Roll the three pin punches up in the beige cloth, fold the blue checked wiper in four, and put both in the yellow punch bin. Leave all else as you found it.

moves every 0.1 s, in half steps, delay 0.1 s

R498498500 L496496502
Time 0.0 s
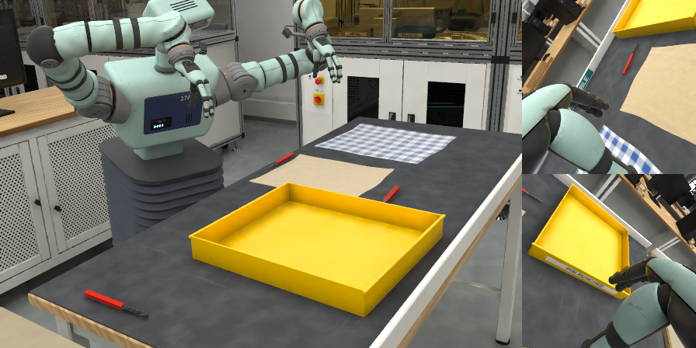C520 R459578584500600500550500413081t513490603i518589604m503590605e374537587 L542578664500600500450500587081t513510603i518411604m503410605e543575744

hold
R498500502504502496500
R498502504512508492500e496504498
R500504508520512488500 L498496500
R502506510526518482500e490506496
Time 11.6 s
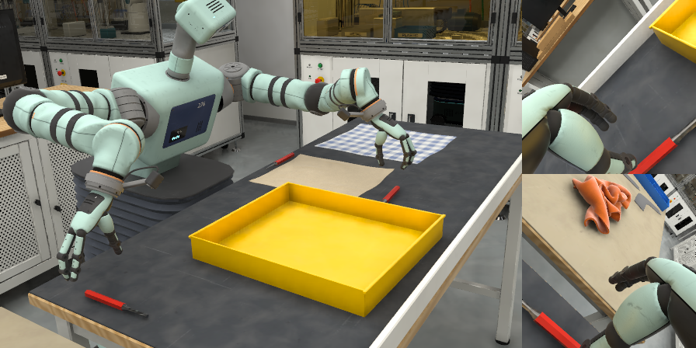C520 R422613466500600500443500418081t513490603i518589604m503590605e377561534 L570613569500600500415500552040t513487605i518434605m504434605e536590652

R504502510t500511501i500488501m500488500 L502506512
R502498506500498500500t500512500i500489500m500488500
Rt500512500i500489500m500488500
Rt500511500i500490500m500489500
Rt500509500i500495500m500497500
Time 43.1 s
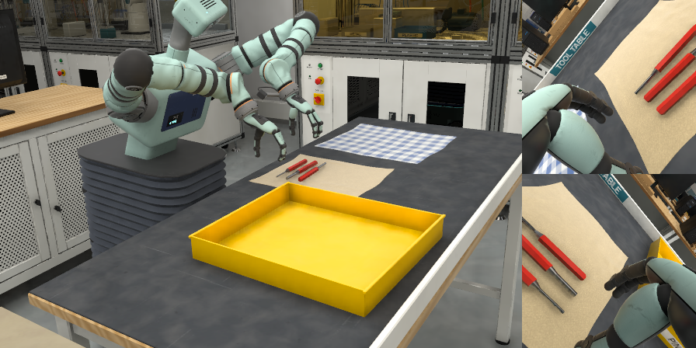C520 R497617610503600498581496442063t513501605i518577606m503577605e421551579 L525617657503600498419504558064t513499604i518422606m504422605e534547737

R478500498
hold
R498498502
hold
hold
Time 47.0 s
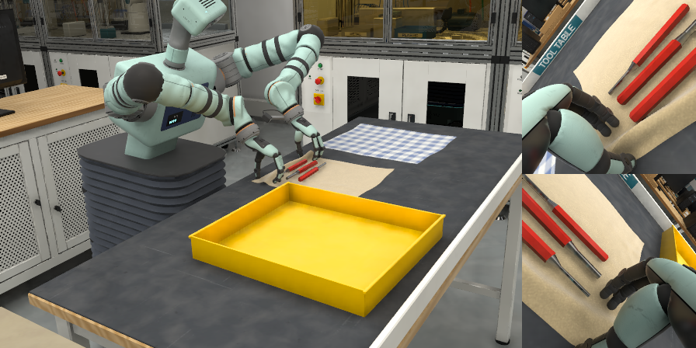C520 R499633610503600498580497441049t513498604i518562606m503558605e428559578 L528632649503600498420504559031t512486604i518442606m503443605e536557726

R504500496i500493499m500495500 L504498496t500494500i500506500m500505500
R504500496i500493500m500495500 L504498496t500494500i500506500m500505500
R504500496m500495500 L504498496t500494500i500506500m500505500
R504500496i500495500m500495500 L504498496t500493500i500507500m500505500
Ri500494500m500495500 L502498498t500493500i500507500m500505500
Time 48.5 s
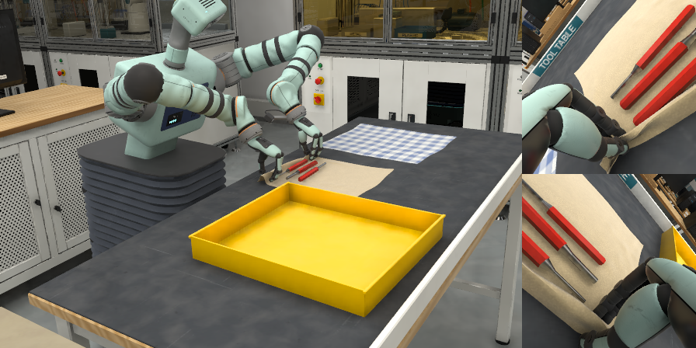C520 R500632609503600498580497441009t513513604i516532601m504536603e428559578 L529632648503600498420504559000t513470606i518460605m503461606e536558725

Rt501519495i499493496
Rt501521494
Rt502522494 Lm501508495
hold
R500496500t502522493 L500494500
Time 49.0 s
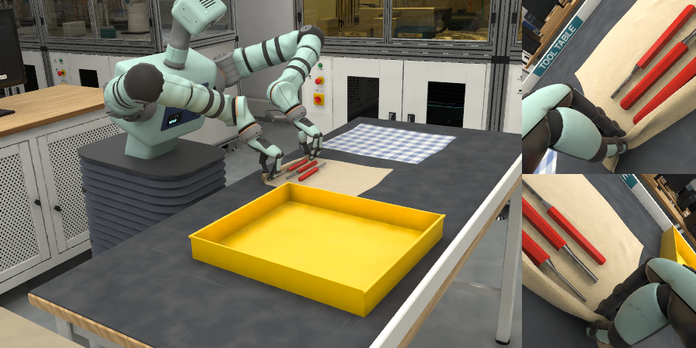C520 R501633609503600498580497441000t513520604i516530601m504531601e428559578 L530632648503600498420504559000t512470605i518461604m504463605e536558725

R500488500 L500486500
R498474500 L498474502
R498460502 L496462504
R498466504 L496466502
R498484502
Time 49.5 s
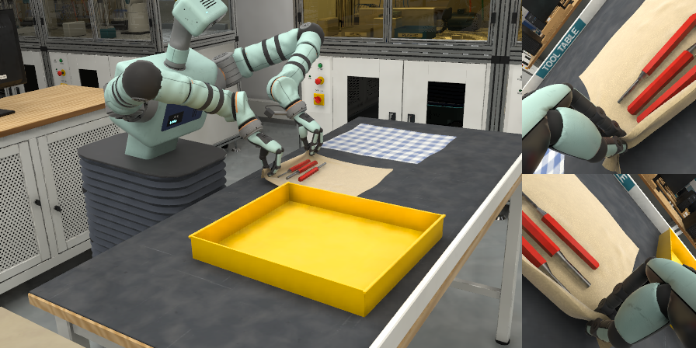C520 R501628608503600498580497441000t513521604i517531601m504531601e427557578 L530628648503600498420504559000t512469605i518461604m503463605e536555727

hold
hold
hold
hold
L498496502
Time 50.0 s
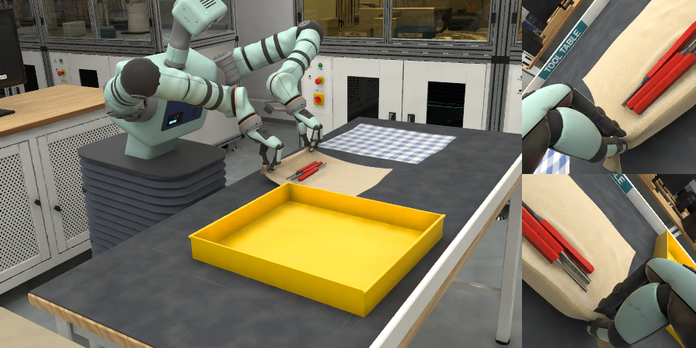C520 R501626608503600498580497441000t513521604i517531601m504531601e426556579 L530626648503600498420504559000t512469605i518461604m503463605e535554727

R498496504
hold
hold
R498498502
hold
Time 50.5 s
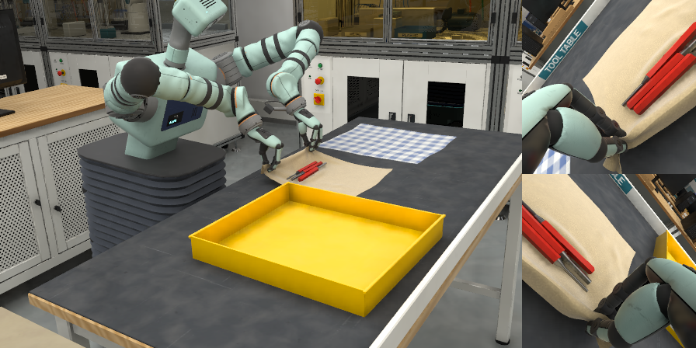C520 R501626609503600498580497441000t513521604i517531601m504532601e426556579 L530626648503600498420504559000t512469605i518461604m503463605e535554727

R508490494502500504500 L510490494502500504500
R524480480506500510500 L526480482508500510500e498496492
R538482472510500514500 L536482472510500514500e498500482
R542492468512500514500 L540492468510500514500e498508474
R540506468512500514500 L542506468510500514500
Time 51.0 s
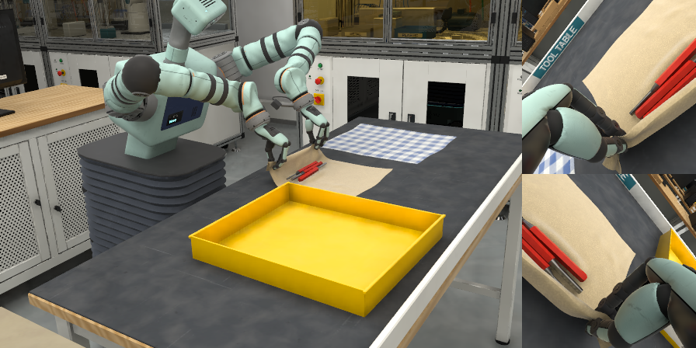C520 R505624605496600502580505441000t513521604i517531601m504531601e428555580 L534623644497600503420496559000t512469605i518461605m503463605e535553726

R536514472510500514500 L538512472510500514500
R530520478510500512500 L530520478510500512500
R524524482508500510500 L524524484508500510500
R516518488504500506500 L516518490504500508500
R506508496502500502500 L506506496
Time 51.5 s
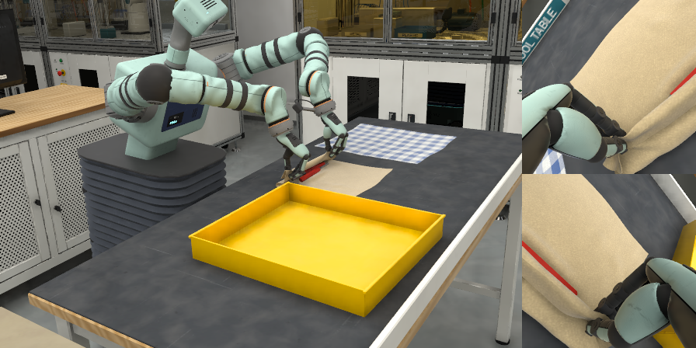C520 R515629598483598513579521442000t513521604i517532601m504531601e435561581 L544628637484598513421479558000t512469605i518461605m503463605e535559718

hold
hold
L498498502
hold
Rt501518495i499495497m500502501 Lt503476489i498513493m501504496
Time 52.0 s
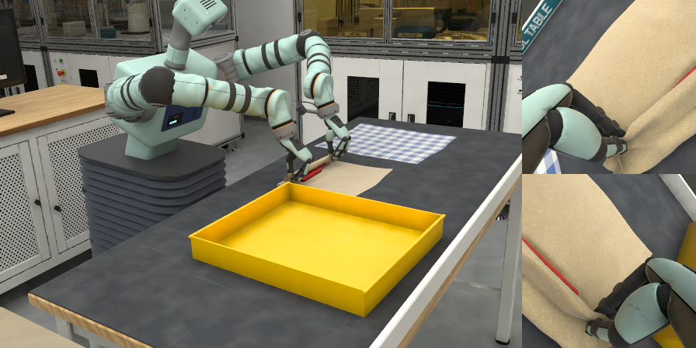C520 R516630597482597514578523442000t513521604i517532601m504531601e436562581 L545629637482598513422478558000t512469605i518461605m503463605e535560717

R498496500t500505499i501512504m499517505 L500496500t502494497i500496500m500490501
R500494500t500489501i502535506m499533505 L500494500t501518500i501474502m499471502
R502494498t500480501i501541504m499541503e510498506 L502494500t501529500i500469501m500465501
R504494498i500531500m500528499 L504494498t500530500i499472500m502472499
R508494496i499516498m500515498 L508494494t500517499i499483498m502485498
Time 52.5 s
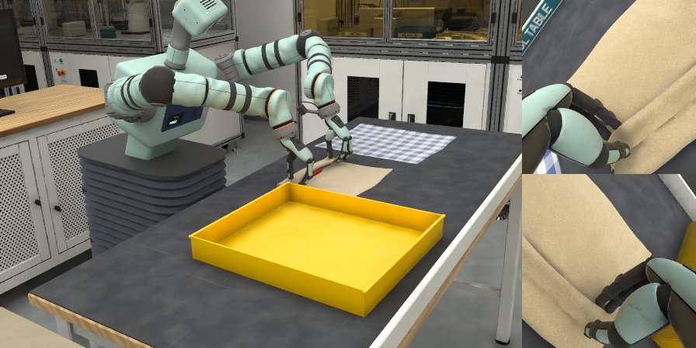C520 R516630597482597514578523442033t513515605i518560607m503561607e436561582 L545629636482598513422478558028t513480605i519441607m501439607e535560717

R510494492 L510494492i500493499
R512494490 L514496490t500501500
R516494488 L516492488
R518490486 L518490486
R518484486 L518486486
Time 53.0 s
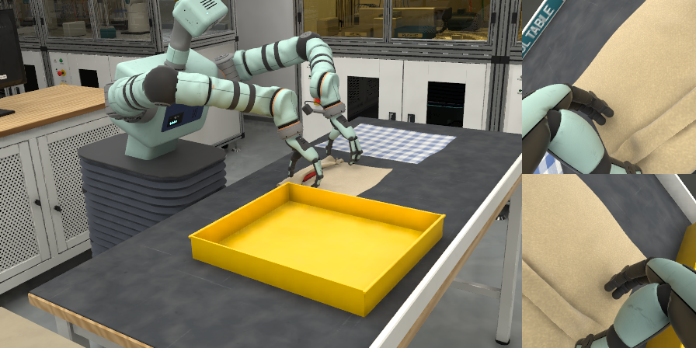C520 R520629594482597514578523442060t513503605i518575605m503576605e438562583 L549628633482597513422478558060t513497604i518425605m503424605e535562715

R516478488 L514478490
R514464490 L512464492500500498500
R510448490498500496500 L514448492498500496500
R518448478494500494500 L526448486494500494500
R534466456490502488500 L550466474492500488500
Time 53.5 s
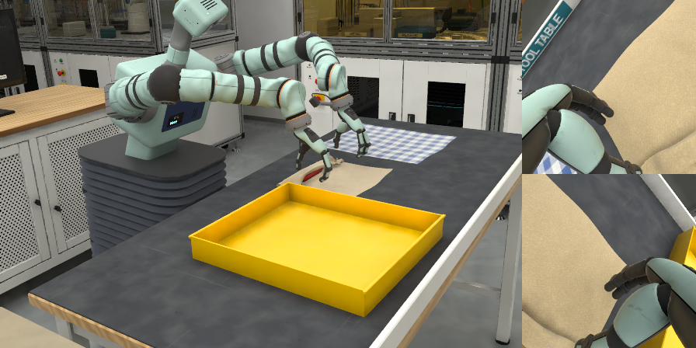C520 R524622591483598513579522442060t513503605i518576605m503576605e440561584 L554621630483598513421479558060t513497605i518425605m503424605e534560712

R548486442488502484500 L568486466490500484500
R554496436488500482500 L572496462486502482500
R550498440486500484500 L568496464486502482500e488530460
R540496452488500486500 L556496472488500486500
R524496468492502488500 L538494482492500488500
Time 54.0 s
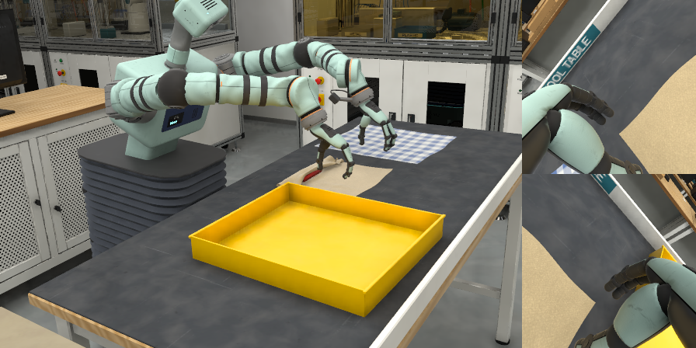C520 R538618575495600504580507440060t513503605i518576605m503576605e445565587 L571617620495600504420494560060t513497605i518425605m503424605e532565705

R510498486 L516498494
hold
hold
hold
hold
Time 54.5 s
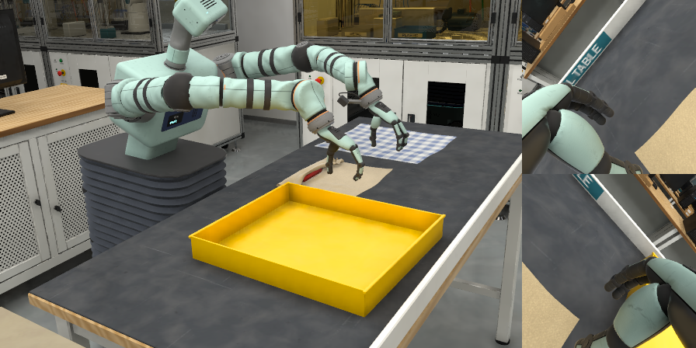C520 R541617571500600501580501440060t513503605i518576605m503576605e447567588 L577617618500600500420500560060t513497605i518425605m503424605e530567702

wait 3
R500516518 L486518498
R504538530 L476538492
R506556530 L478554492
R504560524e520528512 L482560496500502500500
R500546514 L488546498
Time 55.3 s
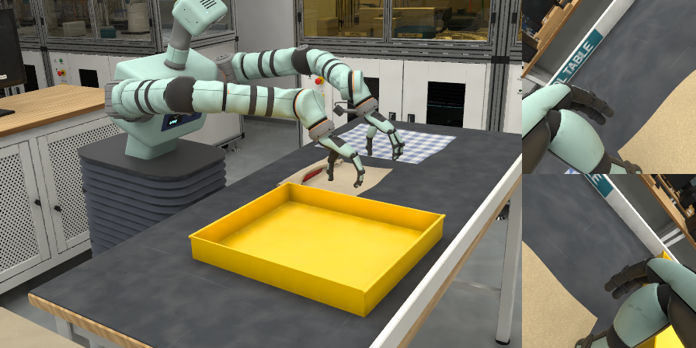C520 R543625575500600500580500440060t513503605i518576605m503576605e449570589 L574625616501600500420500560060t513497605i518425605m503424605e530571701

R498526508 L494528502
R496512504 L496512504
hold
L498498502
hold
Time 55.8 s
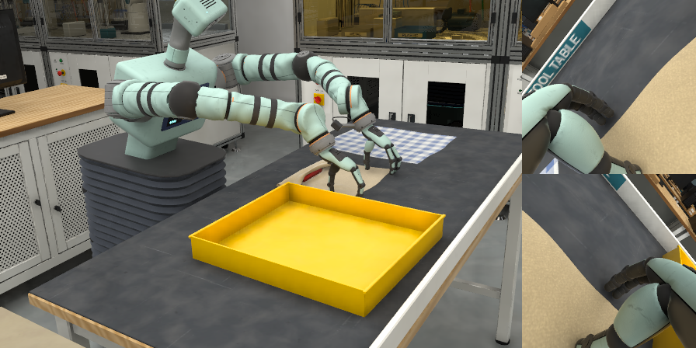C520 R543633577500600500580500440060t513503605i518576605m503576605e450573589 L572632616501600500421500561060t513497605i518425605m503424605e531574700

Rt499501500i500498500m500497501 Lt500497500i500503500m500503500
R494500502t500504500i500496500m500495501 L496496504t500495500i500505500m500505500
R492500504i500496500 L494496506m500505500
R490502506i500496500m500495500 L492496506t500495500i500505500m500505500
R490502506t500503500i500495500m500495500 L492496506t500496500i500505500m500505500
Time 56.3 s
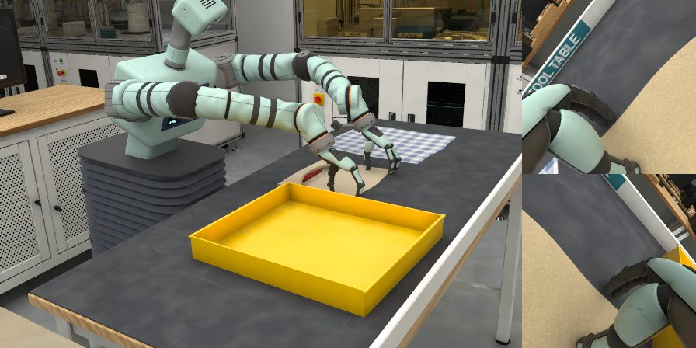C520 R543633577500600500580500440057t513505605i517572605m503577606e450572589 L572633616500600500421500561052t513493605i518429605m503428605e531574701

R490502506t500503500 L492496506t500496500i500505500m500505500
R492502506t500503500i500495500m500495500 L492496506t500496500i500505500m500505500
R492502506t499504500i500495500 L494496506t500496500i500505500m500505500
R490502506i500495500 L494496506t500496500i500505500m500505500
R490502506t500504500i500495500m500495500 L492496506t500496500i500505500m500505500
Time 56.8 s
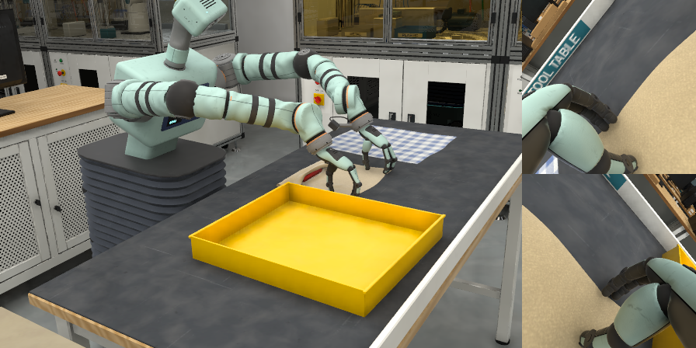C520 R541633578500600500580500440046t513511605i517566605m503574605e449571588 L571632617501600500421500561039t513487605i518436605m503436605e532573702

R490502504t500504500i500495500m500495500 L492496506t500496500i500505500m500505500
R490502506t500503500i500494500m500495500 L492496506t500496500i500505500m500505500
R492502506t500503500i500494500m500495500 L494496506t500495500i500506500m500505500
R492502506t499503500i500493500m500495500 L494496504t500495500i500506500m500505500
R490502506t499503500i500492499m500495500 L492498504t500495500i500506500m500505500
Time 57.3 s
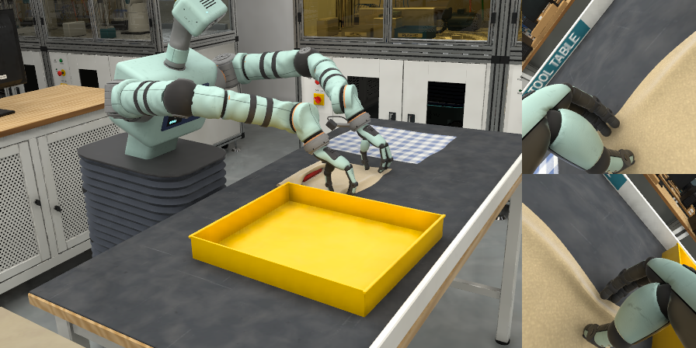C520 R540632579501600500580500439036t513517605i517563606m503569605e448571587 L569632618501600500421500561026t513482605i518443606m503443605e532572704

R490502506500500502500t500504500i500490499m500495500 L492496506t500495500i500506500m500505500
R490502506t500504500i500489499m500495500 L492496506t500495500i500506500m500505500
R490502506t500504500i500490499m500495500 L492498506t500495500i500507500m500505500
R490502506t500504500i500490499m500495500 L494498506t500495500i500507500m500505500
R490504506t500504500i500489499m500495500 L494498506t500495500i500508499m500505500
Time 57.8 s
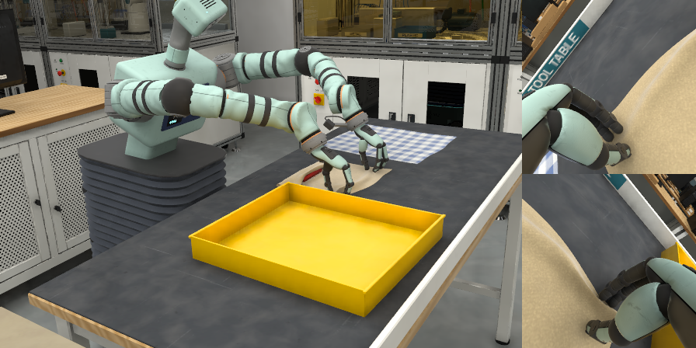C520 R538632580501600500579499439026t513522605i518560607m503561605e446570587 L568632619501600500421500561011t513475605i518451606m503451605e533571705

R492504506t500504500i500489499m500494500 L492498506t500495500i500509498m500505500e498498496
R494504506t500504500i500488498m500494500 Lt500495500m500505500
R494504506t500504500i500486498m500494500 Lt500495500m500505500
Rt500504500i499486498m500494500 Lt500493500m500505500
Rt500504500i499488498m500494500 Lt500492500m500504500
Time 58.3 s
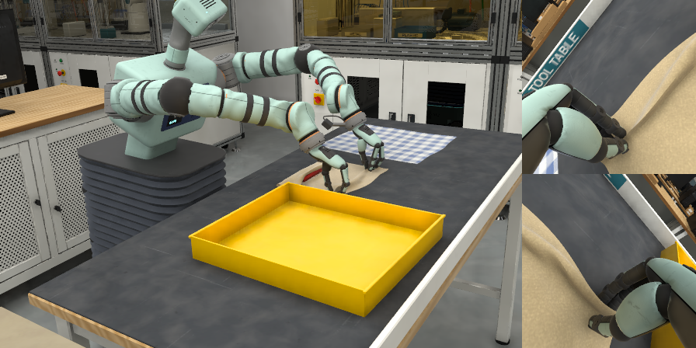C520 R537632581501600500579499439013t513528605i519554607m503553606e446569586 L567632620501600500421500561000t513469605i519458605m503458606e533570706

Rt500504500i499491498m500494500 Lt501488496i498509496m500504498
Rt500505500i500494498m500494500 Lt502478491i497514494m501507496
Rt500505500m500494500 Lt504469486i496518491m501511494
Rt500505500m500494499 Lt503473487i497515492m501510495
Rt499506499m500498499
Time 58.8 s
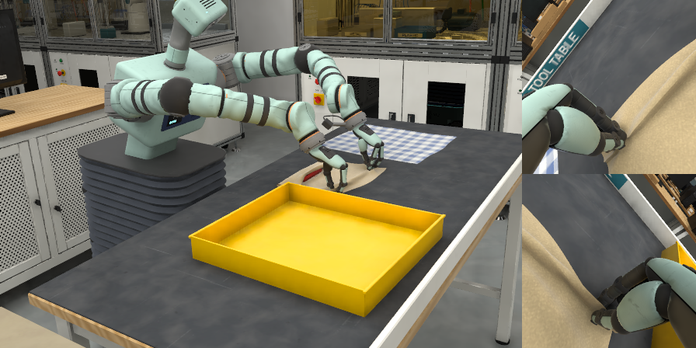C520 R537632581500600500580500439000t513534605i518546606m503546606e446569586 L567632620500600500421500561000t512464605i518463604m504461606e533570706

Rt500507499i499498499m500497498
Rt501511496i499492497m501494497
Rt502519491i498486494m501491496
Rt503525487i498481492m501488495
R496500500 L498498502
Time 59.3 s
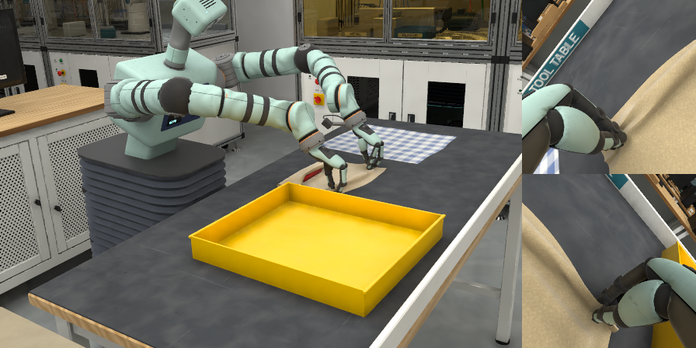C520 R537632581500600500580500440000t512536605i518546606m503545606e446570586 L567632620501600500421500561000t511462604i518464603m504460606e533570706

R494490500i499482492 L496488502
R492474504 L494474504
R488454508 L488456510
R486450512 L484450512t505478489
R490468508 L488468508
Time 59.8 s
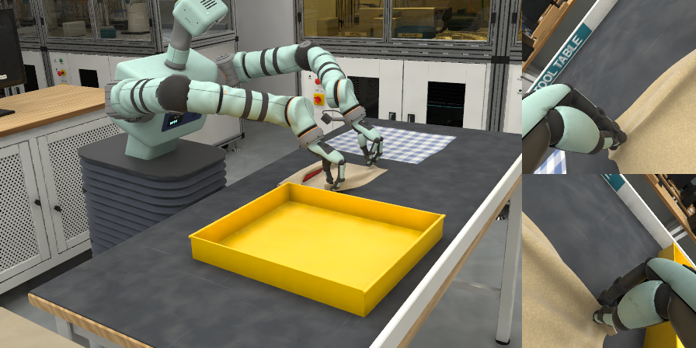C520 R536628581500600500579500439000t512536605i518544606m503543606e444567585 L566627620501600500421500561000t511460604i518464603m504461606e533567708

L496490504
Lt502503501i500495502m500498499
hold
hold
Lt501503501i500498501m499499500
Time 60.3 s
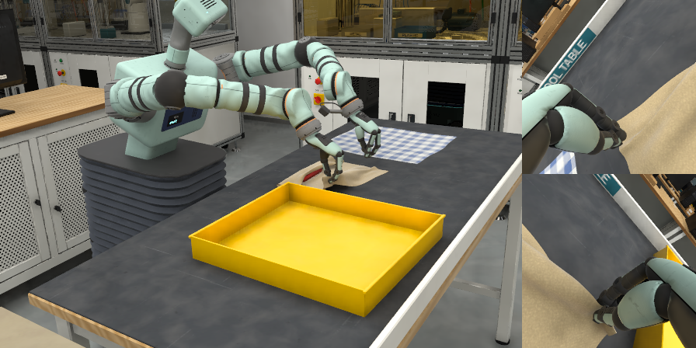C520 R535624582500600500580500439000t512536605i518544606m503543606e443565585 L565624621500600500421500561000t511461604i518460605m504458606e533564709

R496494504 Lt501502500
R498496502 Li501498501
Lt501503500
R498498502 Lt501502500i501498501
Lt501501499i501500500m500501499
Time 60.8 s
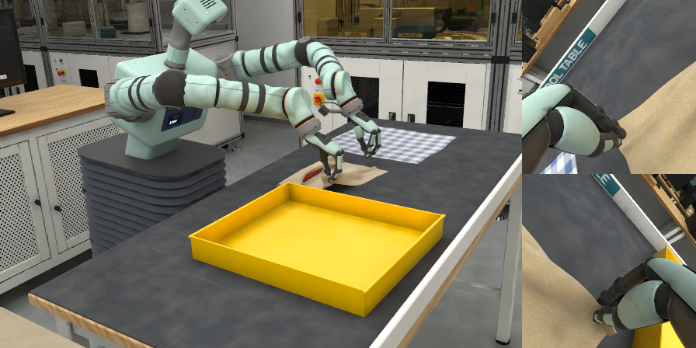C520 R535624582500600500580500439000t512536605i518544606m503543606e443565585 L565623621500600500421500561000t510461603i519459605m503457606e533564709

Lt500501500i501500500m500500499
hold
Lt500499500m500501500
Lm500501500
hold
Lt500501500m500500499
Lm500500499
Lm500499500
Lt500500499m500501500
L500498500t500501500i501498501m500499501
L502496492500504500500t499513502i501488503m499490502
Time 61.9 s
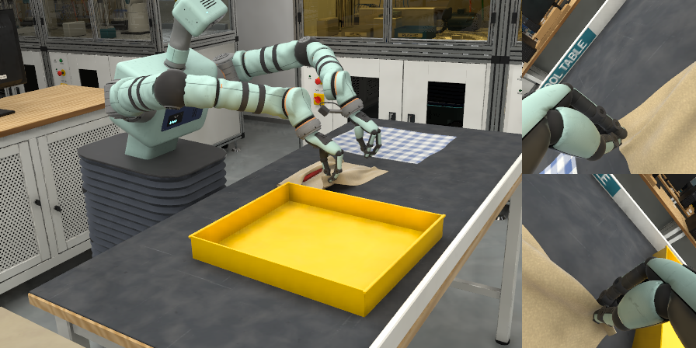C520 R535624582500600500580500439000t512536605i518544606m503543606e443565585 L565623621500600500421500561000t511461602i520460605m502457605e533564709

L504496486500506500500t499530503i502472504m499473503
L506498484498506500500t500537501i501465501m499469500
L504498482498506500500t501529500i499473499m501478499
L506496482500506500500i498484497m502485497
L504494486500506500500t501506499i498491497m502493498
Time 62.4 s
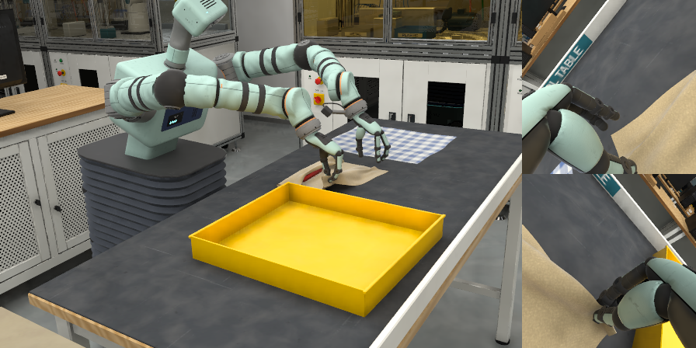C520 R535624582500600500580500439000t512536605i518544606m503543606e443565585 L566624617500600500424500565054t510495605i521429608m501428607e532567705

L500496492t501501500i498494498m501496499
Lt501500500i499496498
Lt501500500i499497498
L498496504t501499500i499497498
Li500497498
Li500497498
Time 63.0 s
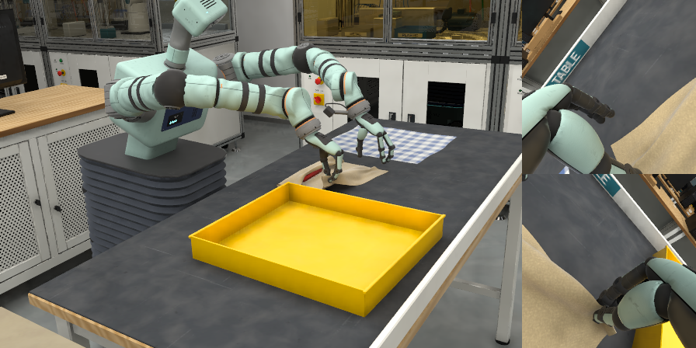C520 R535624582500600500580500439000t512536605i518544606m503543606e443565585 L567623615500600500425500566064t512500604i517424608m503421606e531569703

L498514502i500497498
L498536502i500497498
L498540502i500496498
L498532502i500496497
L498518504
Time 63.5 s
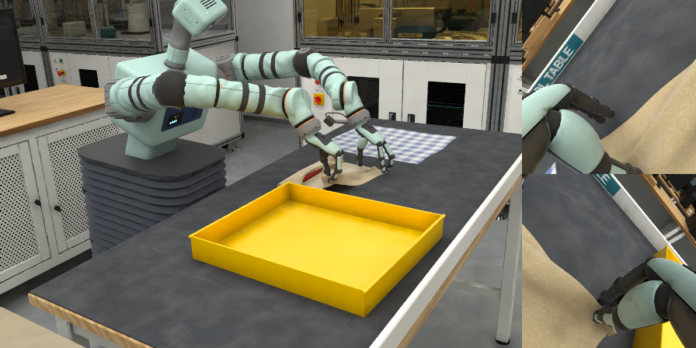C520 R535624582500600500580500439000t512536605i518544606m503543606e443565585 L567631615500600500425500567064t512499604i517424608m503421606e531572702

L498504504i500498498
Li500499499
hold
Lt500498500m500501500
L496498502t500494500i500505500m500505500
L494496504
L492496508t500494500i500505500
